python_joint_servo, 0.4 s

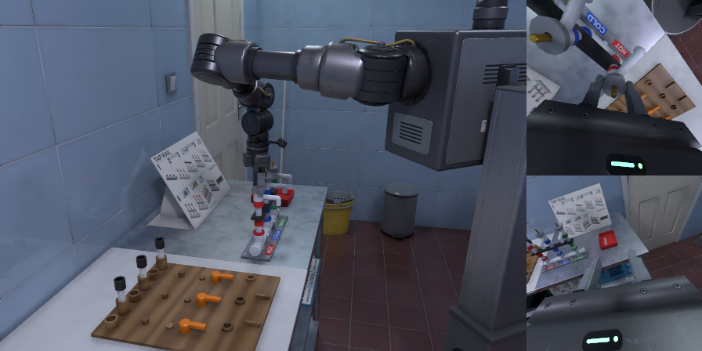R joints 81 54 -123 106 20 -7 -104, 604 -215 294, 66 67 -34, 71 -70 0, 48. L joints 98 47 -123 105 -62 -2 -130, 482 360 221, 0 0 -100, -99 11 0, 39. Torso joints 929. Camera -646 788 682, 88 -35 -33, -37 -93 -1
right.servo_j([1.411, 0.946, -2.153, 1.842, 0.343, -0.128, -1.814])
right.gripper.move(0.048)
left.servo_j([1.709, 0.818, -2.150, 1.840, -1.082, -0.028, -2.262])
left.gripper.move(0.039)
torso.move(0.929)

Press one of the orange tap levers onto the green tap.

left.servo_j([1.711, 0.819, -2.150, 1.842, -1.083, -0.028, -2.270])
left.gripper.move(0.052)
